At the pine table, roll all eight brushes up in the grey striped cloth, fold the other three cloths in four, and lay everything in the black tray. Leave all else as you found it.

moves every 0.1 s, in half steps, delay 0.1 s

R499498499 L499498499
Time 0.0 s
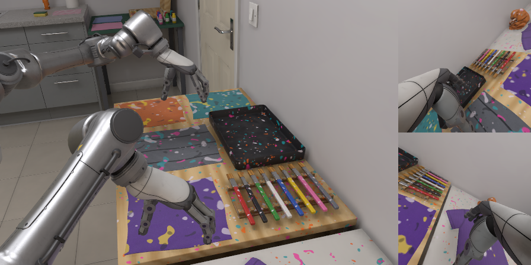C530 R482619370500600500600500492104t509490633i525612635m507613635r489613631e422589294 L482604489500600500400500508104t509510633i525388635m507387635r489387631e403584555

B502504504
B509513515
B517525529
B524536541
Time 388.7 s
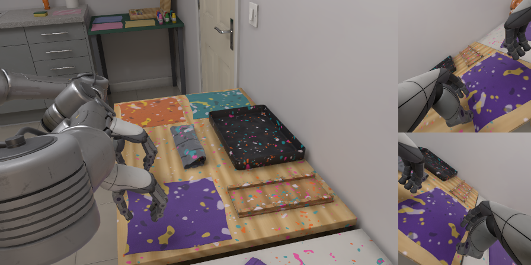C530 R460632396501600502598499521038t514524634i525577635m506578635r489578631e456549311 L450632440502600499402501479038t514476634i525422635m506422635r488421632e403607518

R486550500499506499500 L493550501500506500500
R486552500499506499500 L493550501500506500500
R489546500 L494546500
R492540500500504500500 L496540498
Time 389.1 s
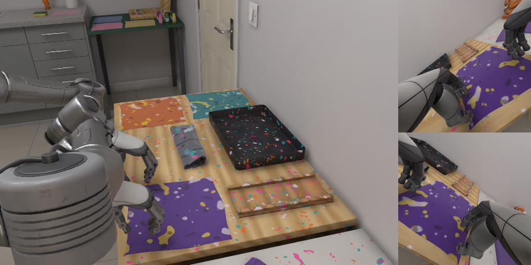C530 R457643396501600502598499517038t514524634i525577635m506578635r489578631e459557315 L449643441501600499401501483038t514476634i525422635m506422635r488421632e398612520

R496530498 L497530497499502499500
R496524498 L497522497e491506503
R497516500 L497516500
R499510499 L497510500
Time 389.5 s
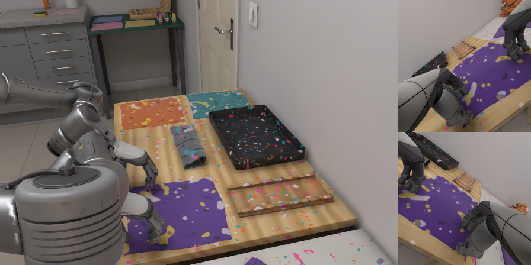C530 R456649396501600502599499516038t514524634i525577635m506578635r489578631e460563318 L449649440502600498401502484038t514476634i525422635m506422635r488421632e395616520

R499504499 L497506500
hold
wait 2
R499500499
R499502499 L499500499
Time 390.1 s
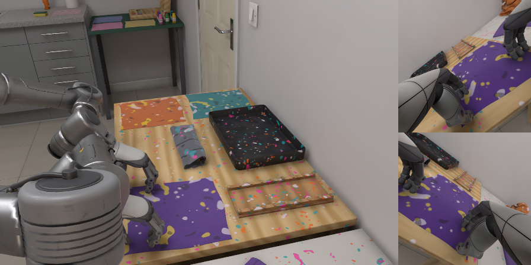C530 R456650396501600502599498516038t514524634i525577635m506578635r489578631e460564318 L449651441502600498401502484038t514476634i525422635m506422635r488421632e394617520

R499504499 L499504499
R497504500 L499504499
R499504501 L499504499
hold
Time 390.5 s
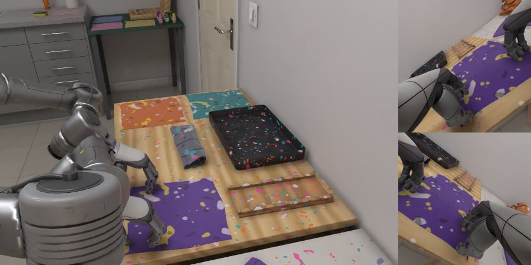C530 R456651396501600502599499516037t514524634i525577635m506578635r489578631e460564318 L449651440502600498401502484038t514476634i525422635m506422635r488421632e394617520

R499504499
L500504500
hold
Rt500499500
R500504500t500501500r500497500 Lm500499500r500502500
Rt500506499i500498500m500498500r500494500 Lt500495499i500502500m500501500r500505500
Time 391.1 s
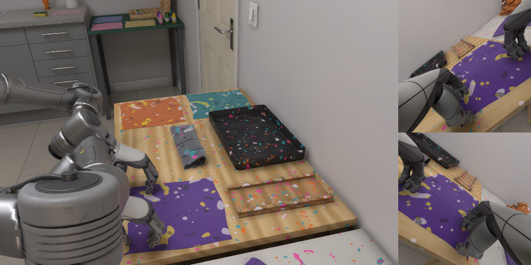C530 R456651396501600502599499516037t514524634i525577635m506578635r489578631e460564318 L449651441502600498401501484038t514476634i525422635m506422635r488421632e394617520

R500504500t501511498i499495499m500497499 L500504500t500499500i500501500r500502500
Rt501514497i499493499m500496499 Lt500497500m500500501r500502500
Rt500510498r500498500 L500502500t500491499i500504499m500502500r500502500
Rt500503500i500498500 Lt501484497i499508498m500504499
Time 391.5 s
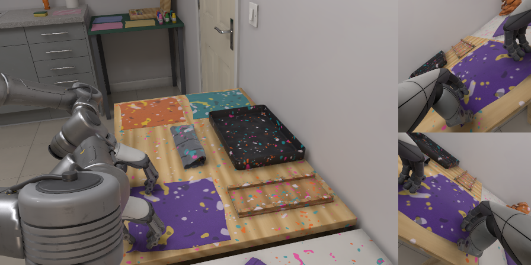C530 R457652396501600502599499516021t516536632i524571634m506574634r489572631e461565318 L449651441501600498401501484035t515474634i525424635m506423635r489425632e394617520

Rt499498501r500498500 L499504499501500499500t501484497r500503500
R497504500t499496502i501501501m500499501r500498500 L499502499t500492498m500503499r500503500
Rr500498500 Lt499501501i500501501r500503500
Rt499495502r500498500 Lt498505502i501499502m500501501r500503500
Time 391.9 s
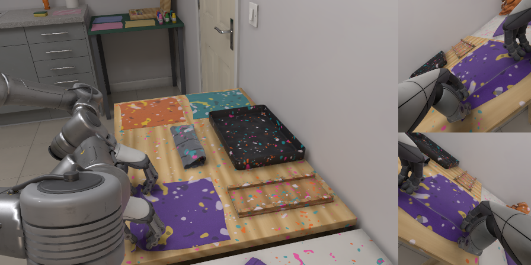C530 R457652396502600502599498516020t516536632i524571635m506573634r489570631e461565318 L449652440502600499401502484015t517460631i524431633m506427634r489429632e394617520

R499504499t499496501m500499500r500498500 L497502500t498506502i501498501
Rr500498500 Li501499501m500501501r500503500
Rt499496501
Rr500499500 Lt499504501
Rt499495501 L500504500t499504501i500499500
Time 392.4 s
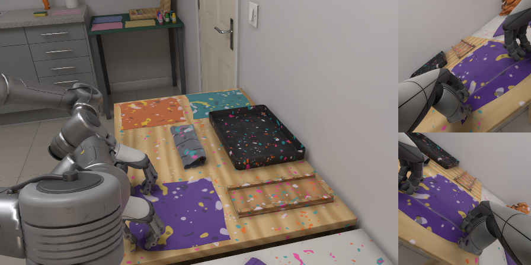C530 R457651396501600502599498516020t516535633i525571635m506573635r489568631e461565318 L449651441502600499401502484019t516464633i525431635m507427635r489433632e394617520

Rt499494501i500502500m500500501r500503500 Lt499506501i500497500r500497500
R499504499t499493501i500503500m500501500r500506500 Lt499507501i500496500m500498500r500494500
Rt499493501r500507500 Lt499508501i500496500r500493500
Rt499493501m500502500 L499502499t499508502i500496501
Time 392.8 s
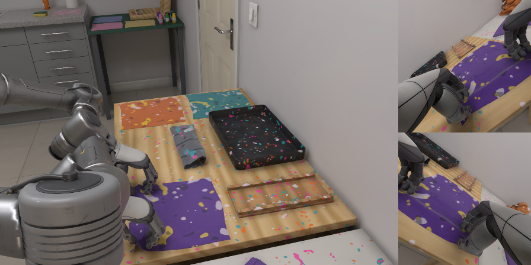C530 R457651396501600502599498516024t516533633i525573635m506573635r489571631e461565318 L449651441502600499401502484022t516466633i525428635m507427635r489429632e394617520

Rt499492502m500502501 Lt498509502m500498501
Rt499496501r500498500 Lt499503501i500499500r500502500
R499502499t500502500i500499500m500499500r500495500 L499504501t500496499i500503499m500501500r500505500
R500504500t500507499i500496500m500498500 Lt500493499i500505499m500503499r500505500
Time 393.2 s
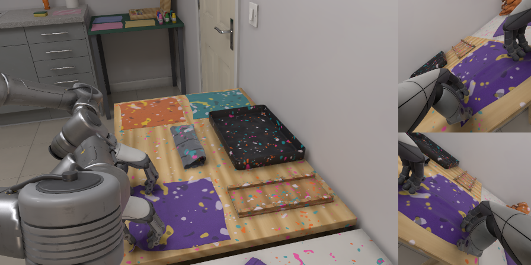C530 R457651396501600502599499516026t515531634i525574635m506574635r489573631e460565318 L449651440502600499401502484028t515470634i525426635m507425635r489427632e394617520

Rt500507498i500496499
Rt501512497i499494499m500497499r500498500 L500502500t500490497i499505499m500503499
Rt500511497i499494498m500496499r500498500 L501502499t501487496i499507498m500504499r500501500
R500502500t501513496i499492498m500495499 L503502500t501485495i499508498m500505499r500502500
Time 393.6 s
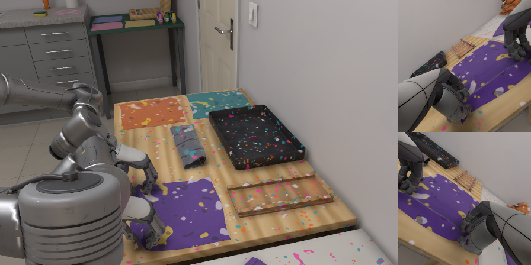C530 R457652396501600502599498516013t517541631i524568634m506571634r489569631e460565318 L450652441502600499401502484015t517461632i524432634m507429634r489431632e394617520

R499502499t500509497r500498500 L500502500t500490497
R499502499t499505499m500497500r500498500 Lt499495499i500504499m500503500r500502500
R499502499t499500500i500498500r500498500 Lt498500501i500502500r500502500
R499504499t498498502i500499501m500500501r500498500 L499502499t498503502i500500501r500503500
Rt498495502i500501501r500498500 L500504500t498506502i500499501m500500501
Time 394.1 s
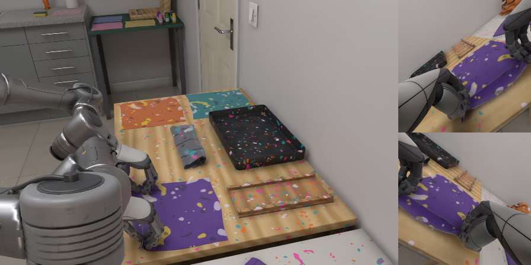C530 R458652396501600502599498516001t518548630i524564633m506566633r489566631e461565318 L450652441502600499401502484000t519451630i524437633m507434633r489433632e394617520

Rt498494502i501502501 Lt498506502i501498501r500503500
Rt498495502m500500501r500498500 Lt498506502i501497501
R500504500 Lm500499501r500501500
Rt499494502i500503501m500501501r500501500 Lt498506502i500496501r500498500
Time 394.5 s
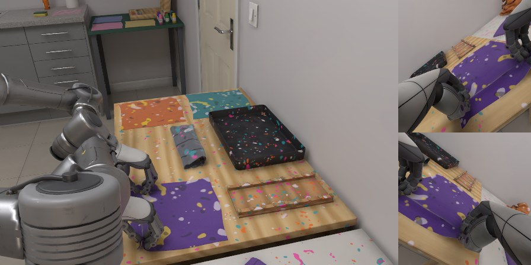C530 R458652396502600502599498516006t518543632i524564634m506566634r489564631e461565318 L450652441502600499401502484004t518457632i524437633m507434634r489437632e394617520

R500504500t499492502i500501501m500500501r500503500 L500504500t499508503i501498502m500500502r500497500
Rt499497501i500502501m500502501r499500500 Lt499503501i500498501m500498501r500501500
R501504499t500502500i500499500m500500501r500498500 L500504500t500497499i500501500m500500501
Rt500506499i500498500 Lt500494499i500503499m500501500r500503500
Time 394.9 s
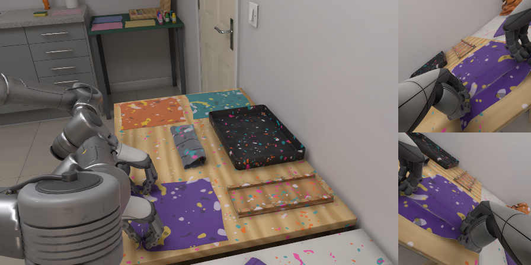C530 R458652396501600502599498516008t517541633i524564634m506566634r489566631e460565318 L450652441502600499401502484007t517459633i524436635m507435634r489435632e394617520

Rt501511496i500495498m500498499 L500504500t500490497i500505498m500502499
Rt500511496i499495498m500498499r500499500 L500504500t500490497i499505498m500502499
R500504500t501513495i499493497m500496499r500499500 Lt501487495i499507498m500504499r500501500
Rt501514494i499491497 L500502500t500489495
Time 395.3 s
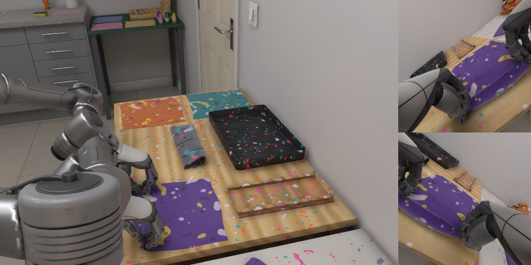C530 R458652396501600502599498516001t518547631i524563634m506564634r489563631e460565318 L451652441502600499401502484000t518452631i524439633m507436633r489438632e394617520

Rt501518492i499489497m500495499r500499500 Lt501485493i499510497m500505499r500501500
R501504499t501519491i498488496 L501504501t501485492i499510496m499506498r500501500
Rt502520491i498488496m500495498r500499500 Lt501484492r500502500
R501504499t502521490i498487495r500499500 L500504500t501484492i498511495
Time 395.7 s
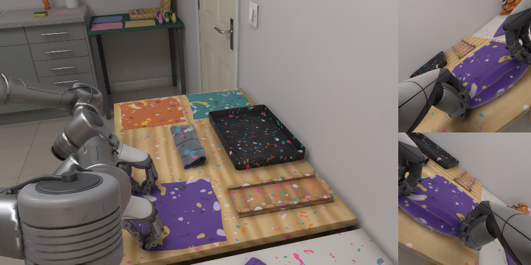C530 R459652396502600502599498516000t518547632i525562634m507562634r489562631e460565318 L451652441502600499401502484000t519449630i525440634m507438634r489439632e394617520

Rt502521490 L501504499t501484492
R501506499t502521490m499495498r500499500 Lt501484493m500505499
Rt502521490 Lt501484493
Rt502521490 Lt501484492
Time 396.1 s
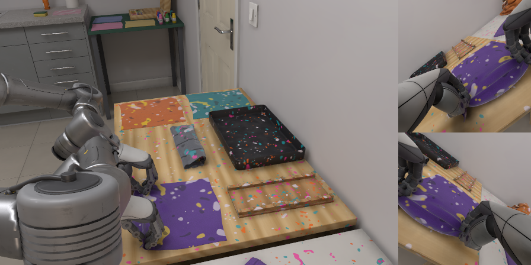C530 R459652396502600502599498516000t518547632i524563634m506562634r489561631e460565317 L451652441502600498401502484000t519449630i524440634m506440633r489441631e394617520

R501504499t502521490 Lt501483492i498513496m500505498r500501500
Rt502521490 Lt501483492
Rt502521490 Lt501483492i498513495
R499504499t502521490 L499504501t501482492r500501500
Rt502521490 Lt501482491i498513494m500506498r500501500
R500502497t502521490 L500502500t501482491
R501496499t502521490 L500496500t501482491r500501500
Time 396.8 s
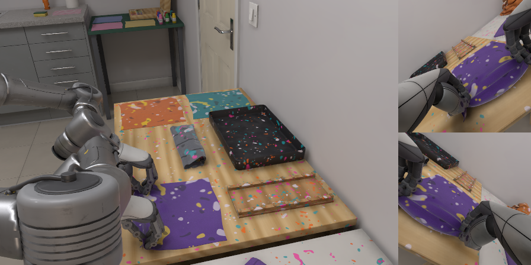C530 R459652396502600502599498516000t518547632i524563634m506562634r489560631e460565317 L451652441502600498401502484000t519448631i525440634m506440634r489442632e394617520

R501490499t502521490i498486495 L500490500t501482491i497514494
R503480500t502521490m500495498r500499500 L503482500t501482491
R503474500t502521490 L503474500t501482491
R506472500t502521490 L506472500t501482491
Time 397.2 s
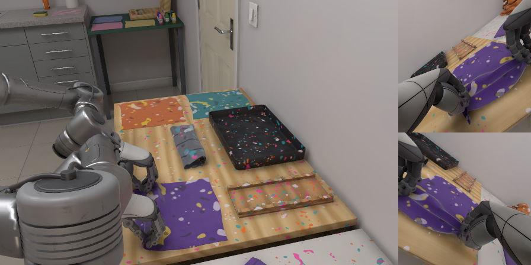C530 R460650396501600502599499516000t518548632i524563635m506562634r489560631e460563317 L452650441502600499401502484000t519448631i524439635m506440634r489443632e395616520

R510472502t502522490 L511470500501498501500t501482491
R517470503t502522490 L518470502500498503500t501482491
R521470502500500503500t502522490m500494498 L521470502t501482491
R524472502t502522489i498485494 L523472503t501482491
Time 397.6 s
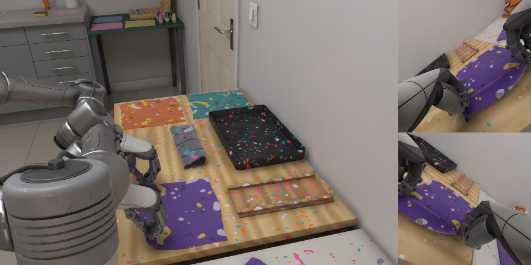C530 R462644397501600502599498516000t518548632i525563635m506562634r489559631e459559316 L455644441501600499401501483000t519448631i524439635m506440634r489443632e398612519

R525474503t502522489i498484494r500499500 L525472503500500503500t501482491
R532476505500500503500t502522489 L532476505t501482491
R539478507t502522489 L539478507500500503500t501482491e517472498
R544482505500500503500t502522489 L544482508500500503500t501482491
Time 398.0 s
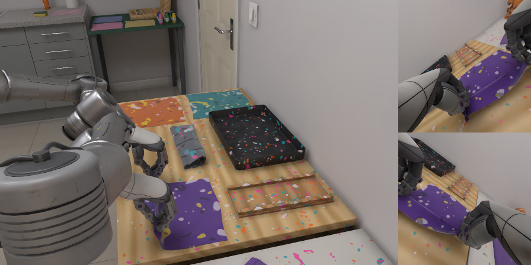C530 R468639398499600501599501516000t518548632i525563635m506561634r489559631e458555314 L461639442499600498401499483000t519448631i524439635m506440634r489443632e401608519

R540484504500500503500t502522489 L539484507t501482491
R531488504500500503500t502522489 L531490504499500501500t501482491
R518492502t502522489 L518492502t501482491
Rt502522489 L506496500500500500500t501482491
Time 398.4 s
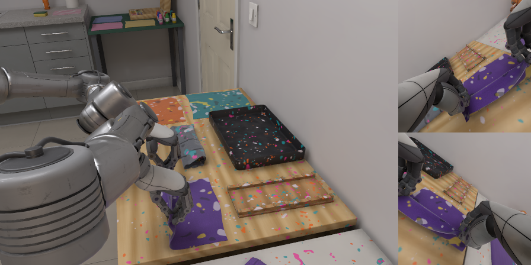C530 R477636399497600501599503516000t518548632i525563635m506561634r489558631e458553313 L469636444497600498401497484000t519448631i524439635m506440634r489443632e404604518

Rt502522489 Lt501482491
R497498500t502522489 L497498500t501482491
Rt502522489 Lt501482491
Rt502522489 Lt501482491
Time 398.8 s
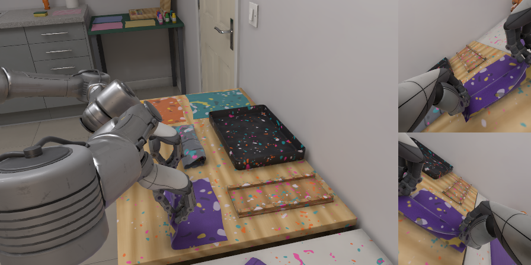C530 R478635399497600501599503516000t518548632i525563635m506561634r489558631e458553313 L470635444497600498401496484000t519448631i524439635m506440634r489443632e405603518

R503500500t502522489 L503500500t501482491
R511502500500500503500t502522489 L511502500500500503500t501482491
R523506500500500506500t502522489 L524506502498500504500t501482491
R532510502500500508500t502522489 L535510502498500507500t501482491
R538514502500500508500t502522489 L541512502498500507500t501482491
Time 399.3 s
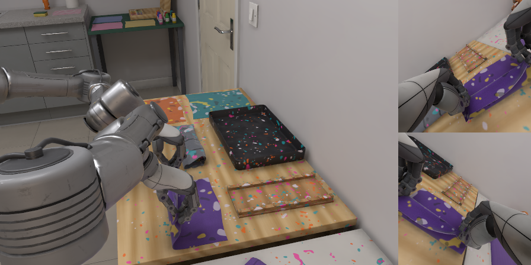C530 R480636399495600501599505516000t518548632i525563635m506561634r489558631e458554313 L473636444495600498402495484000t519448631i524439635m506440634r489443632e406603517

R538514502500500506500t502522489 L541512502500502506500t501482491
R532516502500500506500t502522489 L535514502498502504500t501482491
R527516502t502522489 L527516502498500504500t501482491
R523518503500500503500t502522489 L521518502t501482491
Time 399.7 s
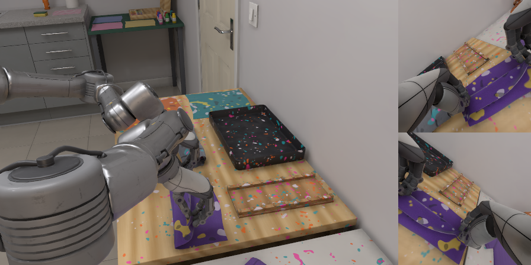C530 R488639400489599500598511516000t518548632i525563635m506561634r489558631e459557314 L481639445489599497402489485000t519448631i524439635m506440634r489443632e409603514

R520520503500500503500t502522489 L520520503499500501500t501482491
R514522503500500503500t502522489 L515520505500500503500t501482491
R513520502t502522489 L511520503t501482491
R508516500t502522489 L506518500t501482491
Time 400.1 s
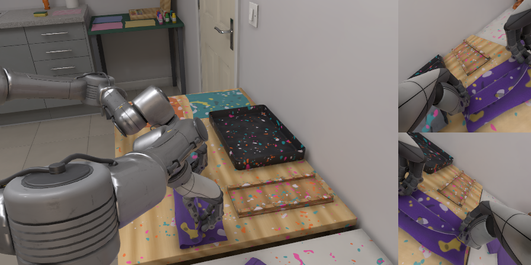C530 R492644401486599500598514516000t518548632i525563635m506561634r489558631e460560316 L486644446487599496402486485000t519448631i524439635m506440634r489443632e410604512

R503516500500500497500t502522489 L503516500500500497500t501482491
R500514500502500496500t502522489 L500512500500500494500t501482491e497506500
R499510501502500496500t502522489 L500510500500500494500t501482491e497504503
R497504500502500496500t502522489 L499506501500500494500t501482491
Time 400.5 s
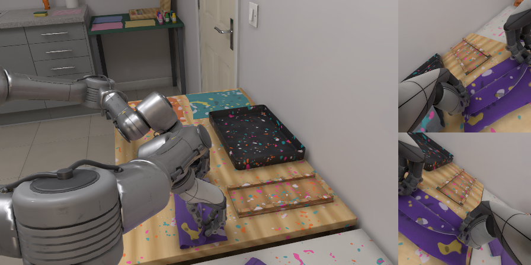C530 R494648401487599500598513516000t518548632i525563635m506561634r489558631e460563316 L487648446488599496402488484000t519448631i524439635m506440634r489443632e410606511

R497500500t502522489 Lt501482491
Rt502522489 Lt501482491
Rt502522489 Lt501482491
Rt502522489 L499498499t501482491
Rt502522489 Lt501482491
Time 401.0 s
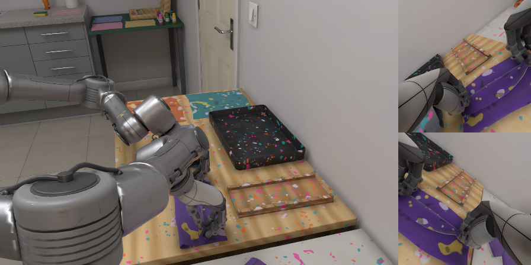C530 R494649401489599501598511516000t518548632i525563635m506561634r489558631e460563316 L487649446490599496402490484000t519448631i524439635m506440634r489443632e409606512

Rt502522489 Lt501482491
Rt502520491i497485495 Lt501484492i499514494
R497498500500500497500t500510496i498490497m500496499r500501500 Lt500494497i500509497m501503499r500498500
R497498500499500496500t499495501i499498500m500501501r500505500 L497498500500500497500t498509502i501500500m501498500r500494500
R497498500500500494500t498490502i500502500m500503501r500506500 L496498498502500496500t497515504i500497501m501496501r500493500
R497498500502500493500t498489502 L496498498502498493500t497516504
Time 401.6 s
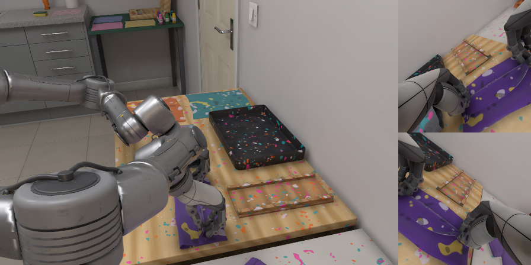C530 R494649401491600500598509516000t518545633i524562635m506562635r489561631e460563316 L487648446491600497402491484000t518451632i525439635m506440634r489439631e409606512

R499498499500500492500t498489501i501505500m500505500r500505500 L497496497502498490500t498512502i500494501m500494501r500494500
R496496498500500492500t499496500i500502500m500502500r500502500 L496496498502500490500t499504500i500497500m500497500r500498500
R497496500502500490500t499496500i500504500m500505500r500505500 L497496500500500492500t499504500i500495500m500495500r500495500
R496494498500500489500t500499500i500502500m500502500r500502500 L497494500502500490500t500501500i500499500m500499500r500499500
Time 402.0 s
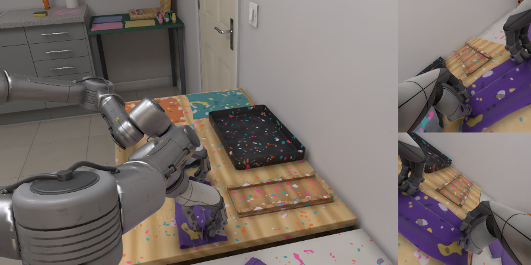C530 R494648401497600501599503516015t516534634i525566635m506566635r489566631e460563316 L487648446498600498401497484015t516465634i525434636m507434635r489434631e408608512

R493490498502500487500t499496500i500505500m500505500r500505500 L494488500503500489500t499504500i500496500m500496500r500496500
R493482498502500487500t500498500i500502500m500502500r500502500 L493482498503500486500t500502500i500498500m500499500r500498500
R492476500502500484500t499495500i500505500m500505500r500505500e500486506 L492478500502500484500t499505500i500495500m500495500r500495500
R492476500502500484500t500498500i500502500m500502500r500502500 L492476500502500487500t500501500i500499500m500499500r500499500
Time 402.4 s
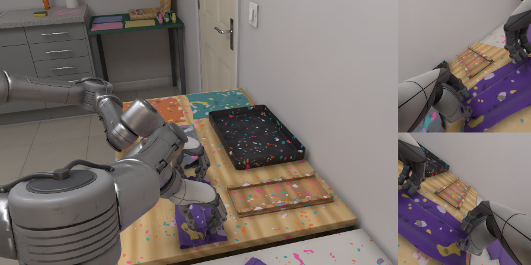C530 R494646401506600502598494516023t515531634i525570635m506570635r489571631e460562315 L487645445507600500402507484021t515468634i525431636m507431635r489430631e406609513

R492478500502500487500t499495500i500505500m500505500r500505500 L492480500502500490500t499504500i500496500m500496500r500496500
R494486497 L496486498502500493500t499504500i500496500m500496500r500496500
hold
R497498500500500500500
